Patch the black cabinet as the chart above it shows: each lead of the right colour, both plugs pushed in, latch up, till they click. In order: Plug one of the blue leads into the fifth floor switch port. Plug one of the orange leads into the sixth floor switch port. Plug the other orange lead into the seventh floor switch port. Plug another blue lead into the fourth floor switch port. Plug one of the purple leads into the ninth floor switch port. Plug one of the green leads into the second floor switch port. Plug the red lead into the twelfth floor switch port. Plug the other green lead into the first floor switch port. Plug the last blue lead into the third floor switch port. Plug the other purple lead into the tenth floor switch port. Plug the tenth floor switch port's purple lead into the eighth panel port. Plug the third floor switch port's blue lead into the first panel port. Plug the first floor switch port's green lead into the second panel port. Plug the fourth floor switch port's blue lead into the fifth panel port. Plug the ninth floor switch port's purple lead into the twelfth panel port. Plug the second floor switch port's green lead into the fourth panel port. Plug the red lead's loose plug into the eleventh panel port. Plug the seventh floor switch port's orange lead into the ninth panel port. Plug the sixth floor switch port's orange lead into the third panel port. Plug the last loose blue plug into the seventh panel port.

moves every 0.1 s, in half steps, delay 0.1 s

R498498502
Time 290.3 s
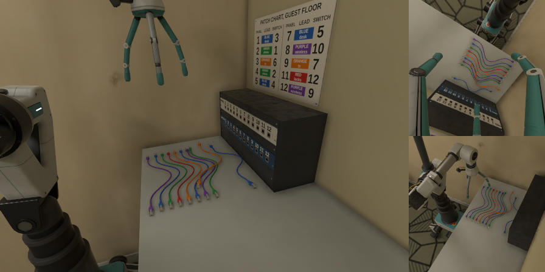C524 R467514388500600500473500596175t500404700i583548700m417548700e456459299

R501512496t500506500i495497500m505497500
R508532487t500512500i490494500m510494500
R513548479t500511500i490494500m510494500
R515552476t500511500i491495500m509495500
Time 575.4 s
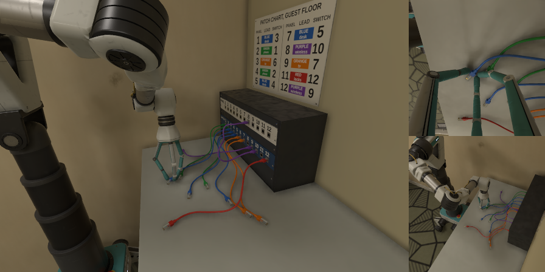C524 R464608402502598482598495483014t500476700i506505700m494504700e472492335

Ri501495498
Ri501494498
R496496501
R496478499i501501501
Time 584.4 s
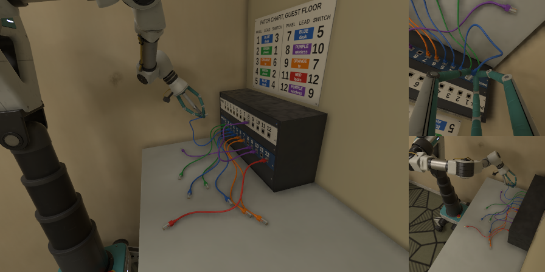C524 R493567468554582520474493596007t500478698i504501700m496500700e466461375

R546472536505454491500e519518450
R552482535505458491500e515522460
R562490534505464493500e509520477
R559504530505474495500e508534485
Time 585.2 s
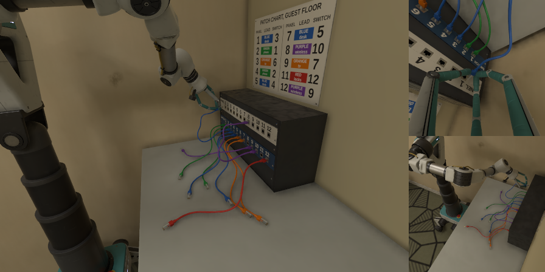C524 R510565480547577544439493579007t500478698i504501700m496500700e470469366

hold
R498498502
hold
R501498504502502498500
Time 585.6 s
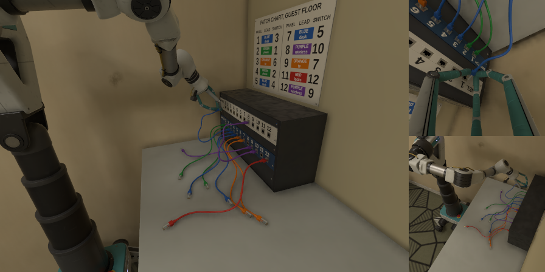C524 R511564480548576544439493579007t500478698i504501700m496500700e470469366

R503498504508504499500
R507500505510506499500
R510502501
R508504499
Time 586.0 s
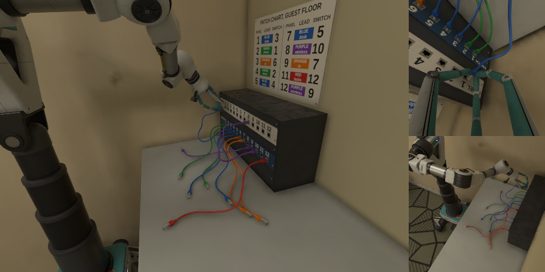C524 R512564481549574546441490580007t500478698i504501700m496500700e470472365

R504506497
R503506494i484493493m515493493
R503504496t500510497i482492492m517491492
Rt500507498i485493493m514493493
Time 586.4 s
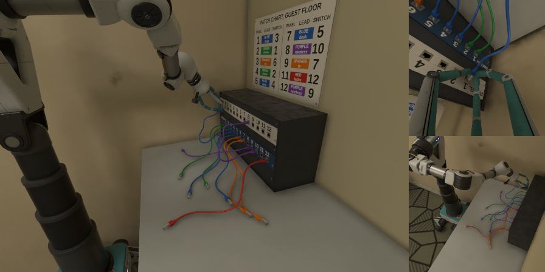C524 R513565480549574546441489580007t500479698i505501700m497501700e470473364

Ri485493494
Rm514493494
hold
hold
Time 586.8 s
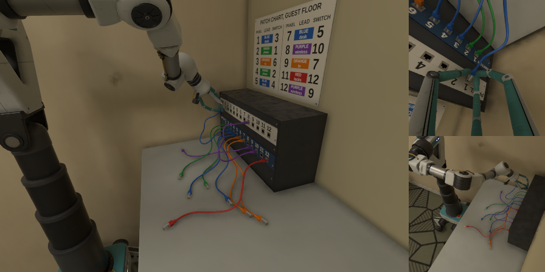C524 R513566480549574546441489580007t500479698i506501700m497501700e471473364

R498498502500502502500
R499496504497508510500
R503492508492514517500
R505490511491518523500
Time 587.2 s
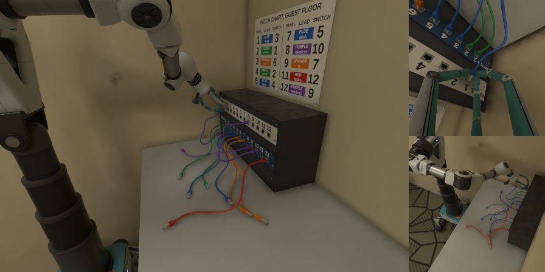C524 R514566480548576544444488582007t500479698i506501700m498501700e470471366

R503488510491520525500
R503490510495520520500t500509498i482492492m515492493
R500492512498522512500t500510498i480491491m516491492
R502490512501526506500t500512497i478490490m518490491
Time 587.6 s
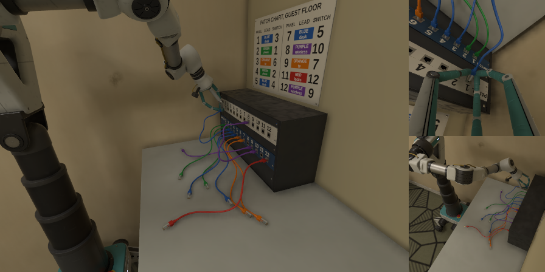C524 R514565481542584536455485588007t500479698i506500700m498501700e468468372

R502486512502528502500
R504486513500520500500
R505488511
R507492509501506496500i478491490
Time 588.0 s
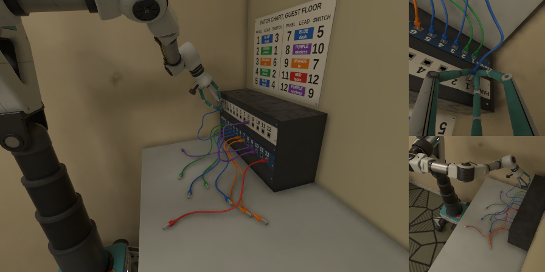C524 R514564482545584530468484593007t500479698i506500700m499500699e466468376

R507494507501506494500
R507494507501506492500
R507494507501506492500
R507494507
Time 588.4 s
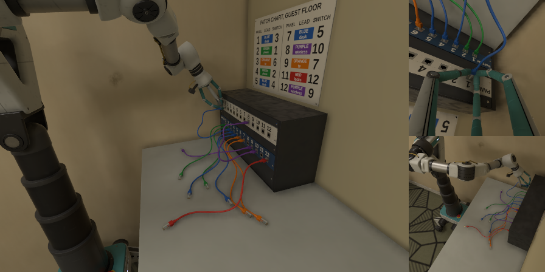C524 R515563482548583528471485594007t500479698i506500700m498500699e465468378

hold
hold
hold
Rt500494500i500503500m496503500
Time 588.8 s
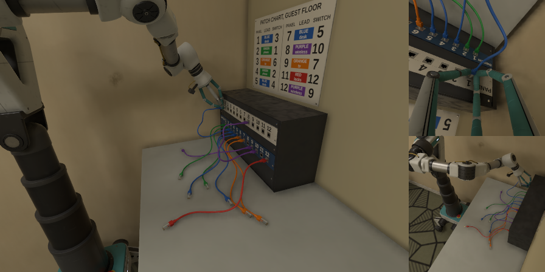C524 R515563482549583528472485595007t500479698i506500700m498500699e465468378

hold
Rt500494500
Rt500495500
Rt500498500m497503501
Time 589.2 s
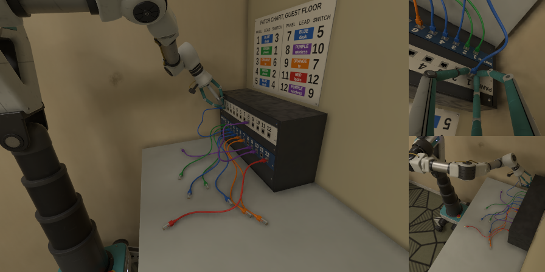C524 R516562483549582528472485595014t500472698i507503700m496502699e465469378

Rm496503501
Rt500501500m495504501
Rt500501500m495503501
Rm494503502
Rm495501502
Rm495500502
Rm496498501
Rm496497501
Rm497497501
R500498502496496501500m497497501
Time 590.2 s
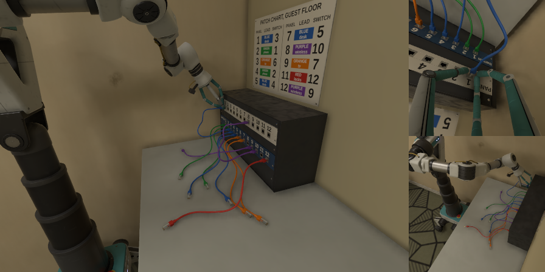C524 R516562483549582528472485595016t500471698i506503700m494503700e465469378

R496498503487490504500
R493496505485488506500m498499500e489488523
Rm498502499
Rm500505499
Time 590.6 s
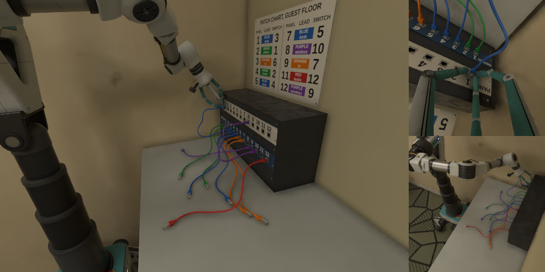C524 R515562483546585526467490594016t500471698i506503700m493501700e464467381

R496498499498500502500m501505499
Rm502503500
Rt500499501m501499501
Rt500498501
